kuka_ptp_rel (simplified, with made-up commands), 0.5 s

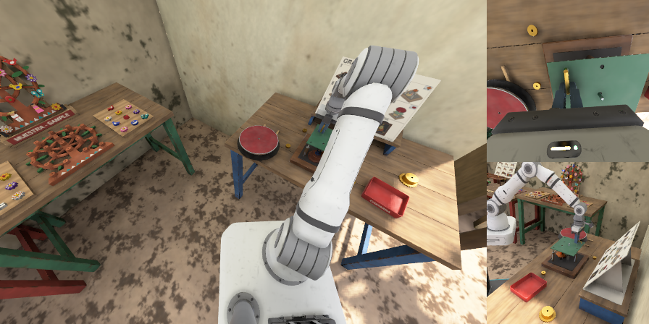R joints 27 40 87 1 53 9, 599 -276 157, 0 1 -100, -60 -80 -1, 8. Torso joints 539. Base. Camera -3 147 740, 58 -2 -81, -4 -100 0

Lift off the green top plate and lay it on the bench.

PTP_REL {A1 3.31, A2 -1.51, A3 -4.47, A4 0.02, A5 6.01, A6 -3.31}
GRIP(0.0)
